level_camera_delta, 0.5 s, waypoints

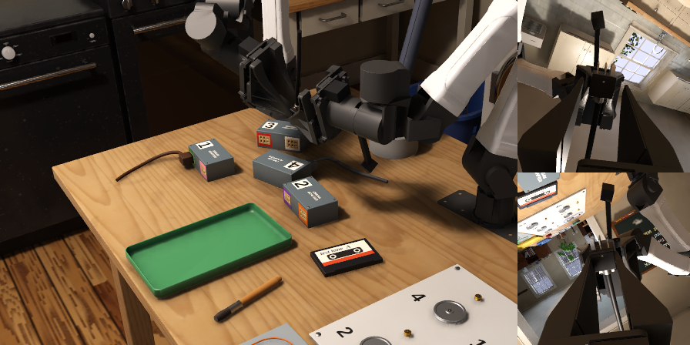R 25 506 1133, 73 34 -59, 68 -30 67, 24. L 43 512 1114, -69 -2 72, -69 29 -66, 42. Camera 682, -3 49 87, 100 7 0

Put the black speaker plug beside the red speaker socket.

R500500500500500500515 L501499501500500500472
